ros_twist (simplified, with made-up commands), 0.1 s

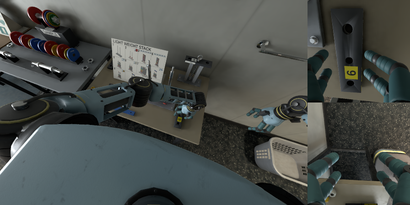R 444 -440 162, 0 0 -100, -100 -7 0, 64, tips 19 -40 131, 19 40 131, -19 40 131, -19 -41 131. L 409 -91 40, 0 7 -100, 4 -100 -7, 58, tips 18 17 131, 19 -58 131, -19 -57 131, -19 17 131. Base. Camera 112 19 713, 42 16 -90, 34 -94 0

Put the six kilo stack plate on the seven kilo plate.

right_twist: {linear: {x: 0.000, y: 0.000, z: 0.000}, angular: {x: 0.00, y: 0.00, z: 0.00}}
right_gripper: {position: 0.064}
right_thumb: {thumb_x: 0.000, thumb_y: 0.000, thumb_z: 0.000}
right_index: {index_x: 0.000, index_y: 0.000, index_z: 0.000}
right_middle: {middle_x: 0.000, middle_y: 0.000, middle_z: 0.000}
right_ring: {ring_x: 0.000, ring_y: 0.000, ring_z: 0.000}
left_twist: {linear: {x: -0.003, y: -0.002, z: -0.052}, angular: {x: 0.00, y: 0.00, z: 0.00}}
left_gripper: {position: 0.058}
left_thumb: {thumb_x: 0.000, thumb_y: 0.000, thumb_z: 0.000}
left_index: {index_x: 0.000, index_y: 0.000, index_z: 0.000}
left_middle: {middle_x: 0.000, middle_y: 0.000, middle_z: 0.000}
left_ring: {ring_x: 0.000, ring_y: 0.000, ring_z: 0.000}
cmd_vel: {linear: {x: 0.000, y: 0.000}, angular: {z: 0.00}}
